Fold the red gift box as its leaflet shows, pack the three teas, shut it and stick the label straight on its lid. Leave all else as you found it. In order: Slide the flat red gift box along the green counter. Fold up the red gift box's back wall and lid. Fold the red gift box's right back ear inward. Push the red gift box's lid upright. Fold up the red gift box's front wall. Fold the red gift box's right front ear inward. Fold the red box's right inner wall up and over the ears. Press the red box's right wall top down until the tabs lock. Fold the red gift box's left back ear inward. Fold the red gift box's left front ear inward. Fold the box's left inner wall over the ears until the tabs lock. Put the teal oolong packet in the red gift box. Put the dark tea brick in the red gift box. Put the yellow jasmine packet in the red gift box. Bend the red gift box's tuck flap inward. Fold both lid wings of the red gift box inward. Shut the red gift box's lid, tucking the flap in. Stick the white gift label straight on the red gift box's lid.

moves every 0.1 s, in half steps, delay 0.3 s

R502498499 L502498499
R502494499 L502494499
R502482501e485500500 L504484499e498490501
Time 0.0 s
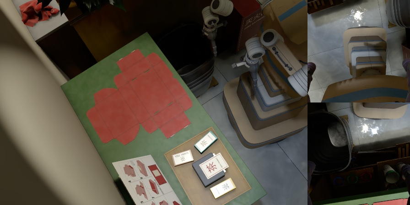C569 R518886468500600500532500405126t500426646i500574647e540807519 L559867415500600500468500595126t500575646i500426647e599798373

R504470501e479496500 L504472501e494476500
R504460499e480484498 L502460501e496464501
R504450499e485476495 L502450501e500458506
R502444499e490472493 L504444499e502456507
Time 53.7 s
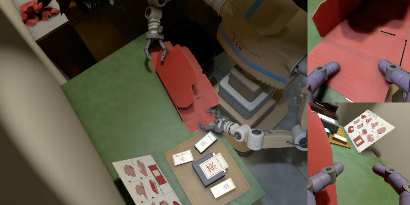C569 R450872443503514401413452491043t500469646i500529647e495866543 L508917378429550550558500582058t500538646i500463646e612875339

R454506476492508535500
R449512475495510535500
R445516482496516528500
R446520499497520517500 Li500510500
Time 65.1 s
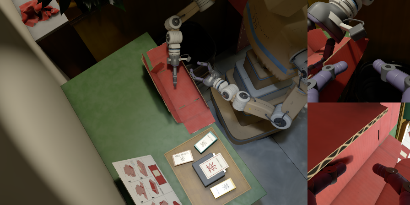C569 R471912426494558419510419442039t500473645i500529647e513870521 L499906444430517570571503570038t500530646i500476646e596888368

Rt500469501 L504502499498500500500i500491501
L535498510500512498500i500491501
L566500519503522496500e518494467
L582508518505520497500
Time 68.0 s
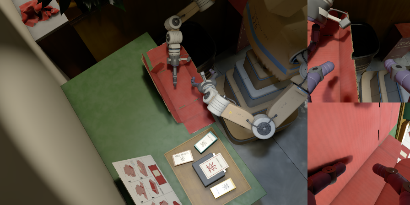C569 R471912426494558419510419442039t500473645i500529647e513870521 L506891425485566573593484533075t500546646i500455647e563848348

L500544500
L500548500
L492538497
L479520490
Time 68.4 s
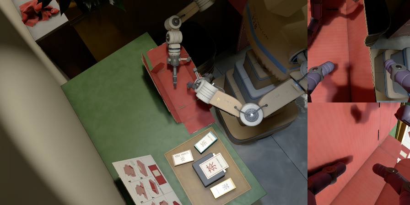C569 R471912426494558419510419442039t500473645i500529647e513870521 L502902424489582556592486538075t500546646i500455647e555843358

L468508486
L462504483
L468508484
L479516490
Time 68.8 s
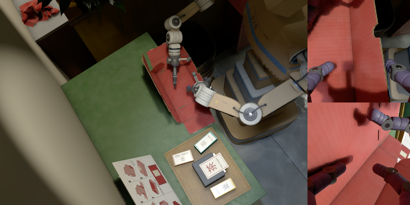C569 R471912426494558419510419442039t500473645i500529647e513870521 L499910423489582557592486537075t500546646i500455647e554846360

L491516494
L498508498t500498500
hold
hold
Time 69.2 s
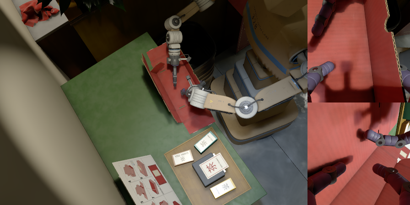C569 R471912426494558419510419442039t500473645i500529647e513870521 L493913420489582557592486537076t500548646i500455647e551844366

hold
L502508502
L502516502t500498501
L502516500i500499500
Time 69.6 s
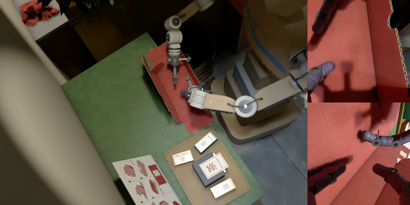C569 R471912426494558419510419442039t500473645i500529647e513870521 L492914419489582556592487538076t500547646i500455647e551844366

L504518501
Rt500471502 L504518501
Lt500497500i500497501
Lt500497500
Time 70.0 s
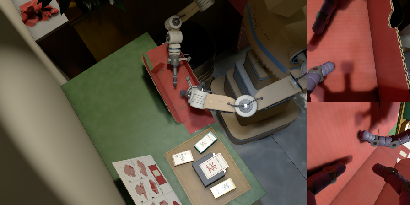C569 R471912426494558419510419442040t500473645i500529647e513870521 L492915419488582556592488538076t500548646i500456646e550844367

Li500496501
R505516509t500490504i500494500 Li500495501
R507486519500502500500t500498501i500494499 L506520501
R510450536495504503500t500512497i500478493 L506524501i500494502
R513426569486506510500t500529489i500464483 Li500492502
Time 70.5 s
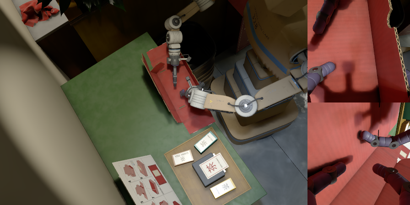C569 R471912426494558419510419442039t500473645i500529647e513870521 L492915419487582556592488538073t500546646i500456646e551844367

R516428600481508515500t500535483i500458474 Li500490503
R519432617479508519500t500496503i500511506 Li500488503
R518434619477510518500t500490505 Li500487503
R519442615479510517500t500490505 Li500486503
